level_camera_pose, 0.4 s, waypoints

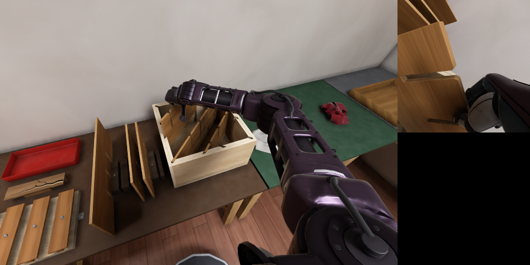R -90 472 569, 17 82 54, -91 -7 40, 3, tips 13 30 104, 21 45 106, 5 45 105, -8 34 51, -17 32 46. Base. Head -24 49. Camera 744, 0 76 65, 100 0 0
R478618392517582554409493540003t500500500i500500500m500500500r500500500l500500500 B500500500 E500500

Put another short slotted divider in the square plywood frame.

R477635392518580557409493540000t505535480i494479489m499484490r500500501l501500500 E501500
